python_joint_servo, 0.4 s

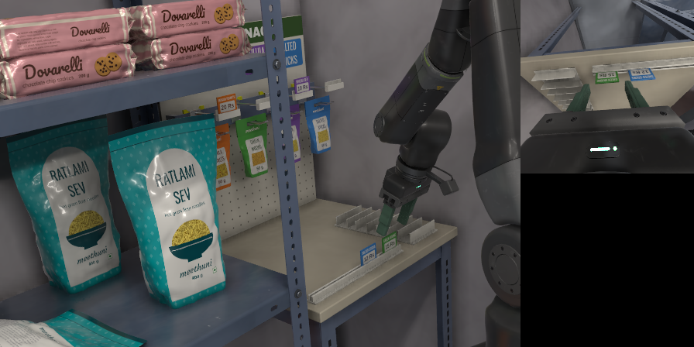R joints 1 21 111 17 29 -35, 467 -35 76, 35 14 -93, -35 94 0, 64. Torso joints 332. Base. Camera -539 658 547, 89 -36 -27, -40 -91 -10
arm.servo_j([0.011, 0.358, 1.936, 0.296, 0.502, -0.606])
arm.gripper.move(0.064)
torso.move(0.332)
base.move(0.000, 0.000, 0.000)

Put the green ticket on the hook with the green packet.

arm.servo_j([0.003, 0.435, 1.929, 0.334, 0.434, -0.641])
